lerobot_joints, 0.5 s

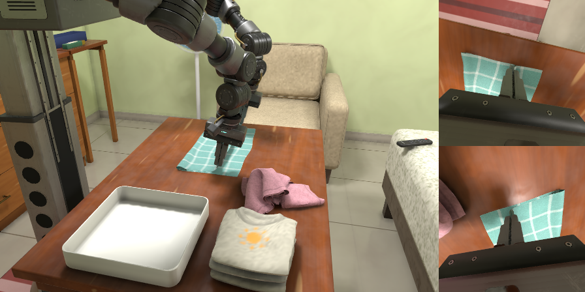R joints 72 0 -121 60 -58 9 71, 485 -77 35, -19 2 -98, -97 12 19, 2. L joints 71 18 -117 60 -62 7 39, 517 251 36, -19 2 -98, 98 -11 -19, 2. Torso joints 857. Camera 615 -944 510, -13 89 -44, 99 15 0
{"right_j1.pos": 71.6, "right_j2.pos": 0.5, "right_j3.pos": -121.1, "right_j4.pos": 60.5, "right_j5.pos": -57.9, "right_j6.pos": 8.6, "right_j7.pos": 71.2, "right_grip.pos": 2, "left_j1.pos": 71.2, "left_j2.pos": 18.0, "left_j3.pos": -116.9, "left_j4.pos": 59.9, "left_j5.pos": -61.6, "left_j6.pos": 6.5, "left_j7.pos": 39.0, "left_grip.pos": 2, "t1.pos": 857.2}

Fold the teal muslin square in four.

{"right_j1.pos": 69.8, "right_j2.pos": -2.8, "right_j3.pos": -123.6, "right_j4.pos": 49.6, "right_j5.pos": -58.0, "right_j6.pos": 16.2, "right_j7.pos": 65.8, "right_grip.pos": 0, "left_j1.pos": 69.4, "left_j2.pos": 11.9, "left_j3.pos": -120.0, "left_j4.pos": 46.2, "left_j5.pos": -62.6, "left_j6.pos": 14.5, "left_j7.pos": 33.5, "left_grip.pos": 0, "t1.pos": 857.2}
